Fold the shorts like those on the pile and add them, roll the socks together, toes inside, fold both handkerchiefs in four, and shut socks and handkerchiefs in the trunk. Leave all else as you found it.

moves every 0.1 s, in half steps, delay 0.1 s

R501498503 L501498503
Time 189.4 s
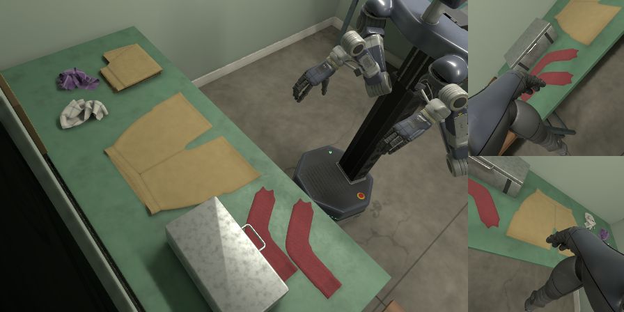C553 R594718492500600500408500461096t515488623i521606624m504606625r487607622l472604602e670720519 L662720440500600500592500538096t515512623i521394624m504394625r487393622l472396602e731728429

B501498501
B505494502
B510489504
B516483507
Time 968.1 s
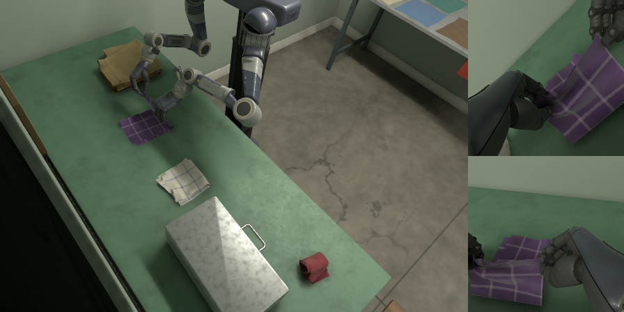C553 R419773537528584454412503452000t516547621i522560625m504553623r487552622l473554610e477766622 L444780510490599498588510546000t518453621i523440626m504447624r488448622l472447609e531724470

R479508482516510487500 L485506487509500489500
R480510483513510488500 L485506487509500489500
R480510483513510488500 L485508487508500491500e481484497
R480512483513510488500 L483508489508500491500
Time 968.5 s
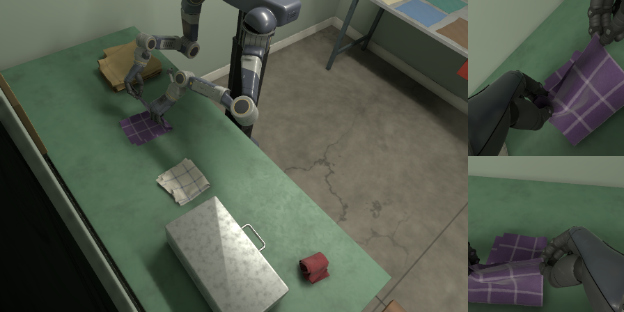C553 R415775533534586461410517460000t516547621i522559625m504553623r487552622l473554610e463766617 L440781507498600505589499546000t518453621i523440626m504447624r488448622l472447609e528722469

R480512483513508488500 L483510486508500491500
R480514483515508489500 L482510487508500491500
R480514483515510489500 L485510487508500491500
R482514485513510490500 L485510487508500491500
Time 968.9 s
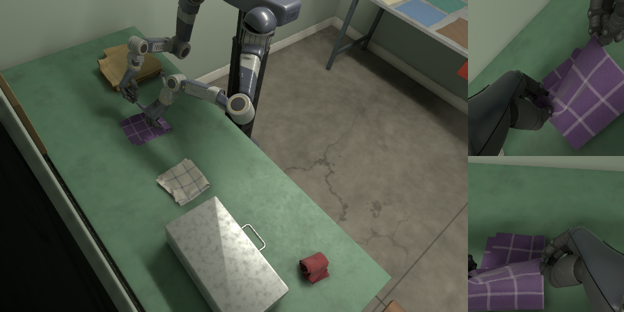C553 R410778529539586468410530469000t516547621i521559625m504553623r487552622l473554610e452764612 L436783504505599511588490546000t518453621i523440626m504447624r488448622l472447609e524719469

R482514485513508490500 L483512486506500492500
R480516486515508492500 L483512486506500492500
R482520485514508493500 L483514486506500492500e476492503
R482520485514506493500 L483516486506500492500
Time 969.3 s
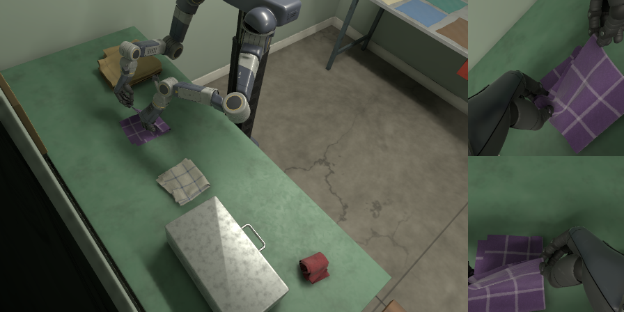C553 R406782526544586475411540479000t516547621i521559625m504553623r487552622l473554610e444760606 L433786501512598517587482545000t518453621i523440626m504447624r488448622l472447609e520719470

R482520485514506493500 L485516487506500492500
R482520487512508492500 L486514488506500492500
R491512492507506495500 L492508494504500495500
L498502499
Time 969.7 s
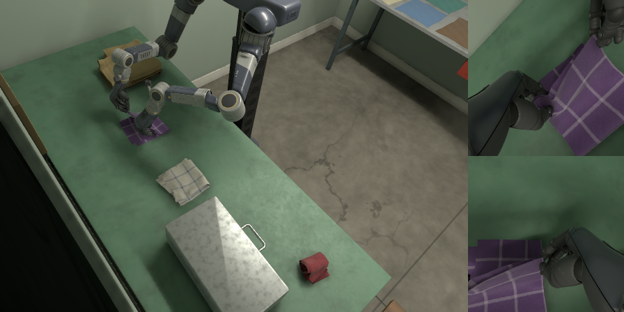C553 R402787522548586481412547488000t516547621i521559625m504553623r487552622l473554610e438756600 L429790498518596522586474544000t518453621i523440626m504447624r488448622l472447609e516718471

R502498501
hold
R499500502 L502500501
R493506496506498500500 L494504498503500497500
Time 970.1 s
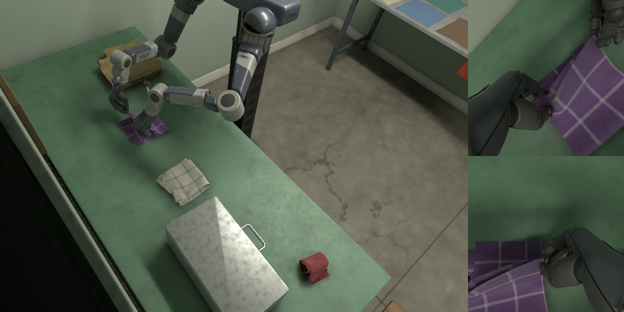C553 R401787522548586481412547489000t516547621i521559625m504553623r487552622l473554610e437756600 L429790498519596522586473544000t518453621i523440626m504447624r488448622l472447609e515718471

R488510493508498499500 L490508494504500495500
R486512491508500499500 L486508491505500494500
R486512491508500499500 L488508493505500494500
R486512491510498501500 L490510494504500495500
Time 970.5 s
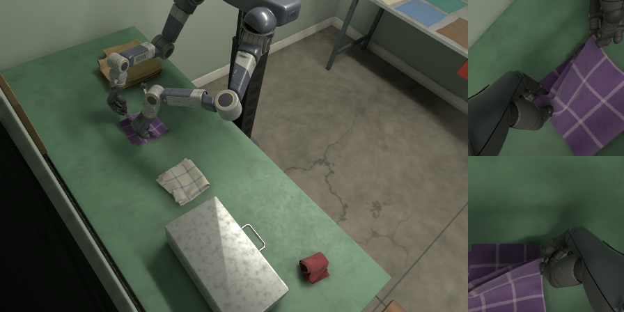C553 R399790520549586486413548491000t516547621i521559625m504553623r487552622l473554610e435754597 L427791496522594525585469543000t518452621i523440626m504447624r488448622l472447609e513719472

R490514494510498501500 L490512494504500495500
R490516494510498501500 L491512492505500494500
R490516494510498501500 L491512495505500494500
R490516494510498501500 L491514495505500494500
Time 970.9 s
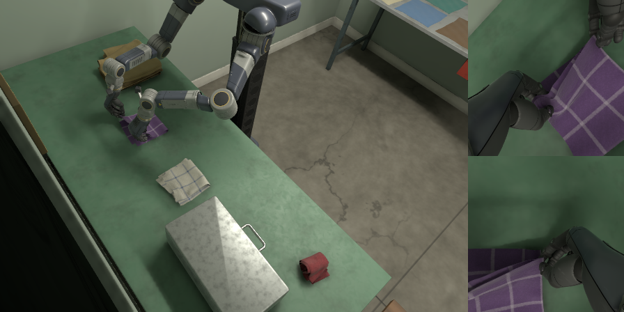C553 R396793519549587493413549493000t516546621i521559625m504553623r487552622l473554610e431750592 L424794495526592528583464542000t518452621i523440626m504447624r488448622l472447609e509720474

R491518495512496502500 L490514494504500493500
R494518495512496502500 L492516494502500494500
R495518496510496501500 L495516496504500495500
R497510497 L498510499
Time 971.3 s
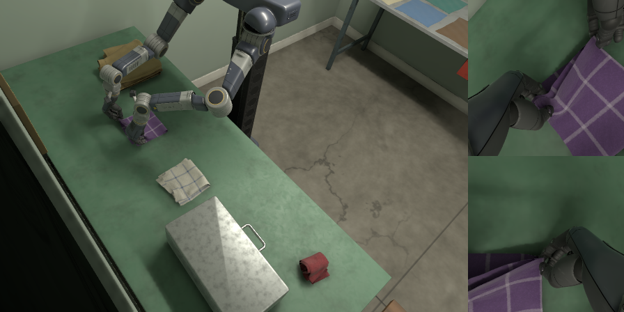C553 R394797517549587502413549495000t516546621i521559625m504553623r487552622l473554610e429746587 L422798493531590531581458540000t518452621i523440626m504447624r488448622l472447609e504721477

R500502500502500501500 L500502500
L502498501500500500500
hold
hold
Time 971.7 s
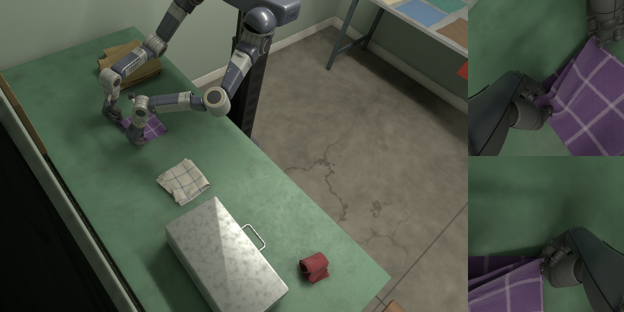C553 R393799517549587505413549496000t516546621i521559625m504553623r487552622l473554610e429745586 L421799493532589533581457540000t518452621i523440626m504447624r488448622l472447609e503722478

Lt501480490
Lt500487494i497516494m500502499r500499500l500498500
L502498501t498502500i498507498m500497501r500494500l500494500
Lt498512503i499501499m500494502r500493499l501494500
Lt498514503m500493502r500493500l501494500
Lt498514502l500496500
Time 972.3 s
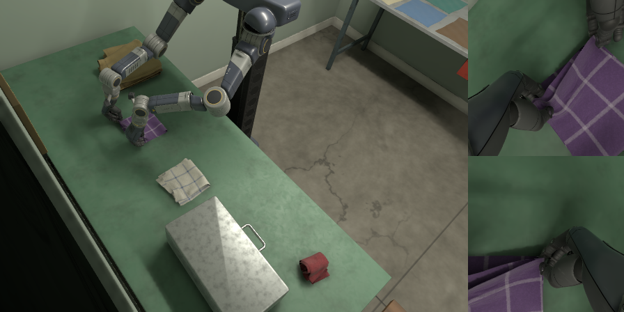C553 R393799517549587505413549496000t516546621i521559625m504553623r487552622l473554610e429745586 L421799493532589533581457540000t516456622i521441626m504444625r488444622l472442609e503722478

Lt499505501i500499500m500499500
hold
Lt500501500i500497500m500498500r500497500l500497500
hold
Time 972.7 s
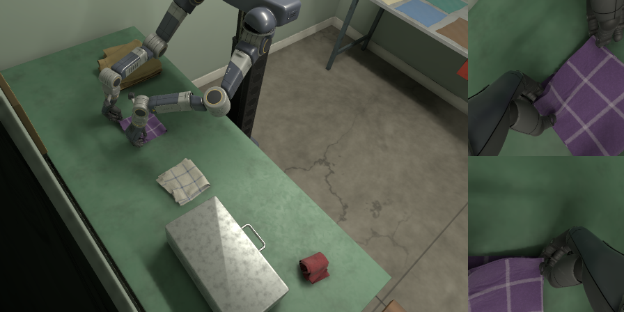C553 R393799517549587505413549496000t516546621i521559625m504553623r487552622l473554610e429745586 L421799493532589533581457540012t515467625i521441625m504440625r488440622l472438609e503721478

Lm500498500
hold
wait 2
L495496496497498503500
L489494491492496506500e494490498
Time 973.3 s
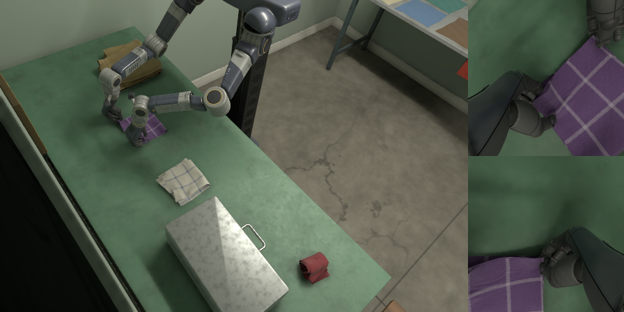C553 R393799517549587505413549496000t516546621i521559625m504553623r487552622l473554610e429745586 L421799493532589533581457540016t515469624i521438625m504438625r488437622l472436609e503722478

Re492494501 L489494488491494508500
L489496488492494506500
L488498487492496506500
L488498487492496506500
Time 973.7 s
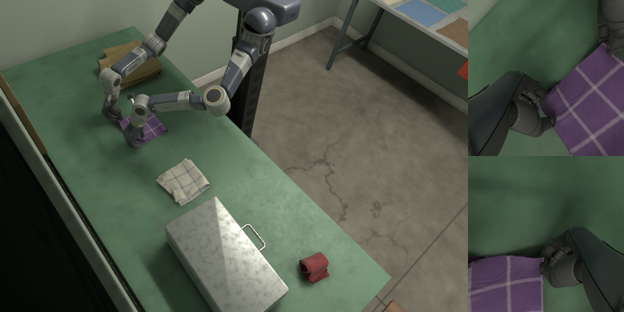C553 R393799517549587505413549496000t516546621i521559625m504553623r487552622l473554610e428744586 L418798490526592528581463545016t515469624i521438625m504438625r488437622l472435609e503720478

L488498487493496505500
L489496488495496506500
L488494487494496508500
L489494485492496509500i500499500l500499500
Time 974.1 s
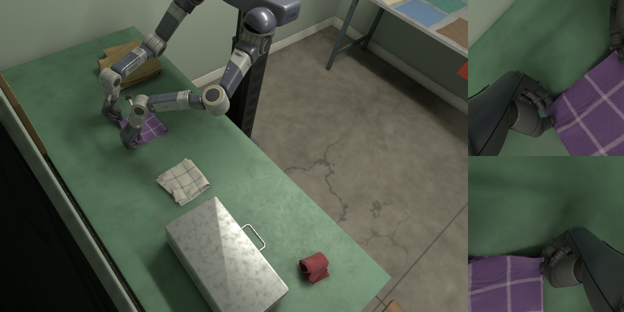C553 R393799517549587505413549496000t516546621i521559625m504553623r487552622l473554610e428744586 L415798486521595524581469549016t515469624i521438625m504438625r488437622l472435609e502720478

L490492487491496508500
L492490488492496506500t500501500m500499500r500499500
L494488492494498508500
L500486494495498506500i500499500m500499500r500499500l500499500
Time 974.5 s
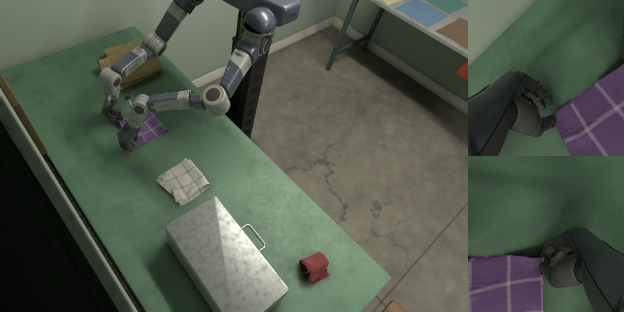C553 R393799517549587505413549496000t516546621i521559625m504553623r487552622l473554610e428744586 L412796483515597519581477553017t515469624i521437625m504437625r488437622l472435609e502719478

L504484495495498506500m500499500
L505484497495498506500t500501500m500499500r500499500l500499500
L504482498496498505500e504488493
L504480498495498503500t500501500i500499500m500499500r500499500l500499500
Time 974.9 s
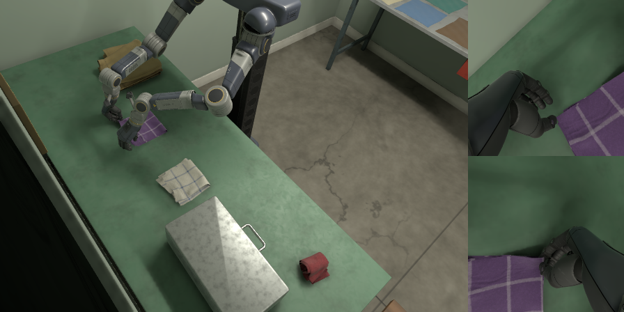C553 R393799517549587505413549496000t516546621i521559625m504553623r487552622l473554610e428744586 L412793482510598516582483555019t515470624i521436625m504436625r488436622l472434609e504718476

L504478495493498505500
L505476497496498505500t501501500m500499500r500499500l500499500
L507472498496498505500
L507474498496498505500
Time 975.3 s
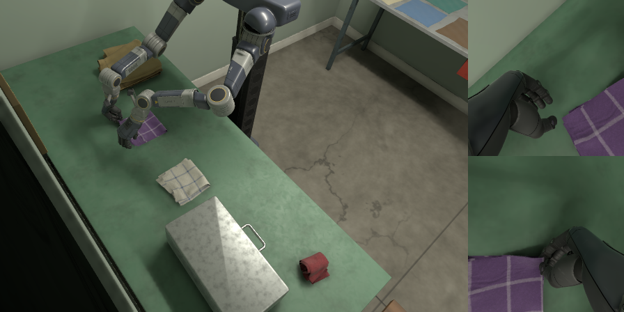C553 R393799517549587505413549496000t516546621i521559625m504553623r487552622l473554610e428744586 L413789481507599512581487557021t515471624i521435625m504435625r487435622l472433609e506715474

L504484498
L502494501499500502500
hold
hold
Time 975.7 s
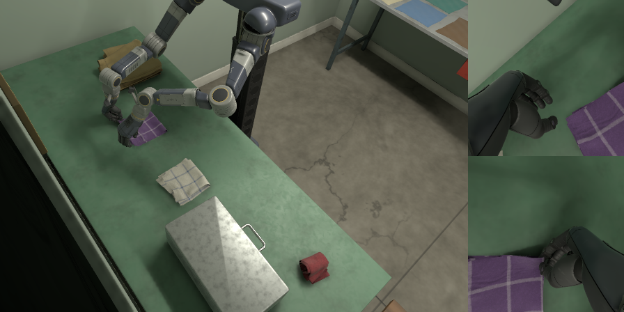C553 R393799517549587505413549496000t516546621i521559625m504553623r487552622l473554610e428744586 L413786480504599511581490558021t515471624i521435625m504435625r487434622l472432609e508714473

L502498501
Rt500501500i499493498r500501500l500501500
Rt500493502i499498499m500505501r500505500l500505500
Rt499488503i500501500m500507502r500507500
Rt500488503r500507500l500505500
Rl500505500
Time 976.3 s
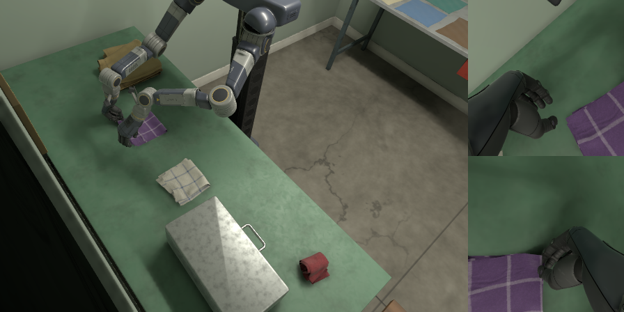C553 R393799517549587505413549496005t515538623i521559625m504558625r487558622l473559610e428744586 L413786480505599511581490558021t515471624i521435625m504435625r487434622l472432609e508714473

Rt500494500i500503500m500504500r500505500l500506500
Rt500497500i500503500r500503500
hold
hold
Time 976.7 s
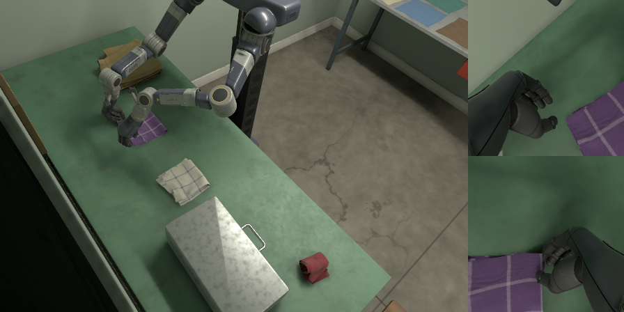C553 R393799517549587505413549496017t515531624i521563625m504563625r487563622l472565610e428744586 L413786480505599511581490558021t515471624i521435625m504435625r487434622l472432609e508714473

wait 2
R493496499498498506500
R484496497497496510500
R483494496494494513500
R483492496494492513500r500501500l500501500
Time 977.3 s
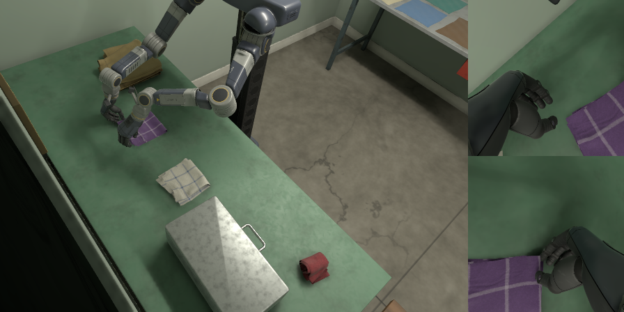C553 R391798516546589504411546494017t515531624i521563625m504563625r487563622l472565610e428745587 L413786480505599511581490558021t515471624i521435625m504435625r487434622l472432609e508714473

R483492496493492512500
R483490496493492512500t500499500i500501500
R487488497493492512500
R492488501491492511500m500501500
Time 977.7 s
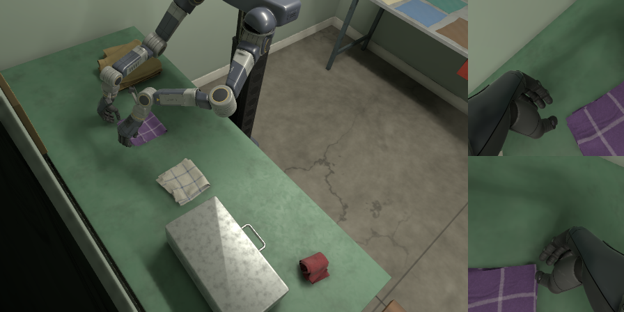C553 R387797515537593502408537487017t515531624i521563625m504563625r487564622l472566610e428746589 L413786480505599511581490558021t515471624i521435625m504435625r487434622l472432609e508714473

R496486502492490509500
R497482503492490509500t500499500i500501500m500501500r500501500l500501500
R499480504494492508500m500501500
R500480506494492508500t500499500m500501500r500501500
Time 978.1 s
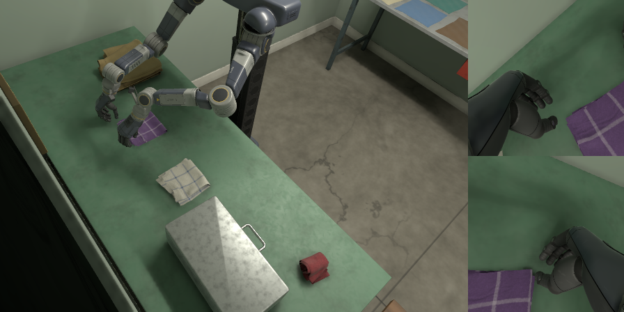C553 R385794515529596499407529478019t515530624i521564625m504564625r487564622l472566610e429748592 L413786480505599511581490558021t515471624i521435625m504435625r487434622l472432609e508714473

R502476504495492509500
R500474503495492509500t500499500i500501500m500501500r500501500l500501500
R502472501494492508500
R503474503494492508500
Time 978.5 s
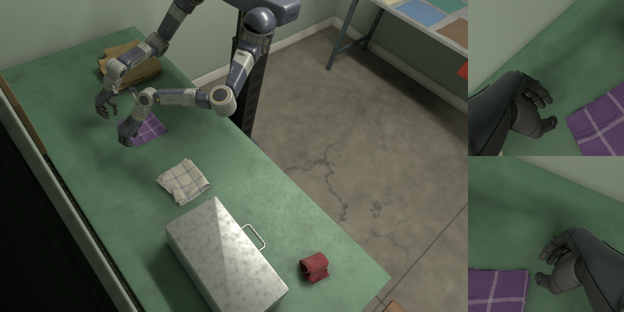C553 R384789515523597496407522471021t515529624i521565625m504565625r487565622l472567610e429750595 L413786480505599511581490558021t515471624i521435625m504435625r487434622l472432609e508714473

R502484504
hold
R502498501
hold
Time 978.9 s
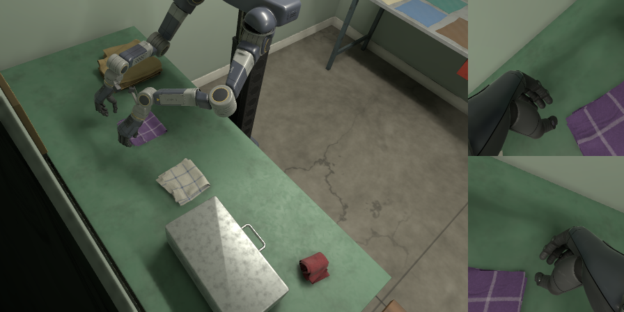C553 R384786515520598495407518468022t515528624i521565625m504565625r487566622l472568610e430751597 L413786480505599511581490558021t515471624i521435625m504435625r487434622l472432609e508714473

hold
hold
R526488509500492506500t500499500i500501500m500501500r500501500l500501500 L524474502495498503500t500502500i500498500m500499500r500499500l500498500
R550478516504486511500t500498500i500502500m500502500r500502500l500503500 L546448502489498507500t500503500i500497500m500497500r500497500l500497500e542478475
R563474519505486512500m500502500 L557440501487498510500r500498500e552472473
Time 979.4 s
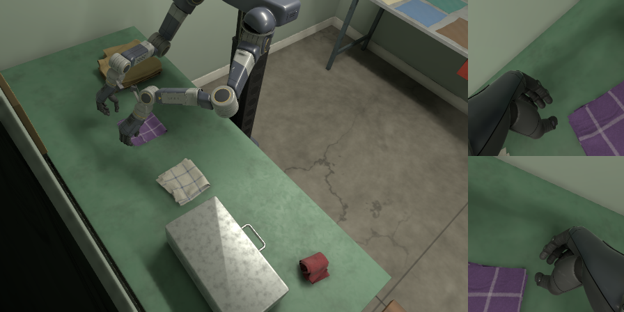C553 R388785516518598496408515464023t515528624i521566625m504566625r487566622l472568610e431752598 L416782480503600508581493559023t515472624i521434625m504434625r487434622l472431609e510714471

R564476517505486512500t500497500i500503500m500503500r500503500l500503500 L558444502488496508500t500502500i500497500m500497500r500497500l500498500e553476477
R560482516502486513500m500502500 L557450501488496508500e552480481
R557488514504486511500t500498500m500502500r500502500l500502500 L558456499488498508500t500502500m500498500r500498500l500498500e555484484
R555494512502486510500 L560460501491498508500e558486487
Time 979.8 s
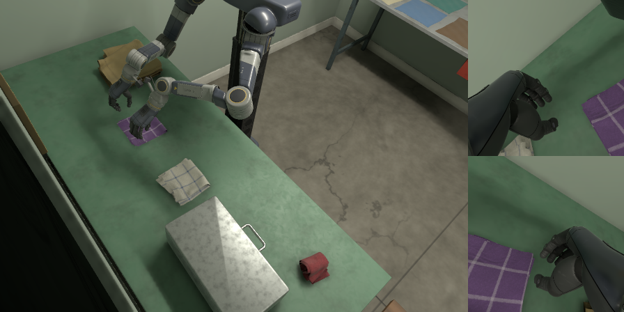C553 R401780520508600500411507455029t514525624i521569625m504569625r487569622l472571610e437756603 L428771480495600498580505560028t515475624i521431625m504431626r487430622l472429609e522708466

R556498511501486508500t501498500i500502500m500502500r500502500l500502500 L562464500491498508500t500503500i500498500m500498500r500498500l500498500
R557498514499488507500 L565466497492498506500t500502500
R558500512498490506500t500498500m500502500 L567468499495498506500t500502500i500498500m500498500r500498500l500498500
R555502510497490503500 L568470497495498506500e572488501
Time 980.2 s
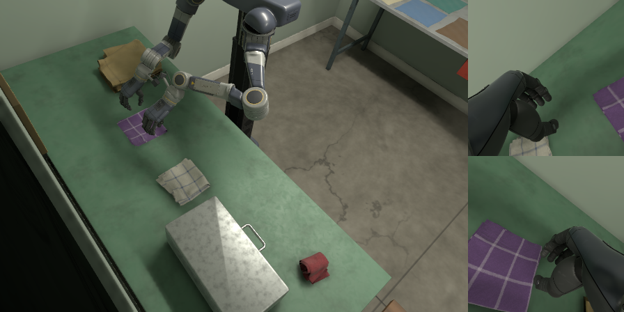C553 R412779522502600501416502447033t515523624i521571625m504571625r487571622l472573610e443760606 L442763479489599492578513561033t515477624i522429625m504429626r487428622l472427609e536706464

R553502508497490503500t500498500i500501500m500501500r500502500l500502500 L571474497494498508500t500502500i499498500m500498500r500498500l500497500e576486506
R553504508496490505500 L571476497494498508500t500502500e579488512
R555508507496490505500t500498500i500502500m500501500 L574478497494498508500t500503500i500498500m500498500r500498500e585492520
R554508504496490505500 L575482495492498506500e592490525
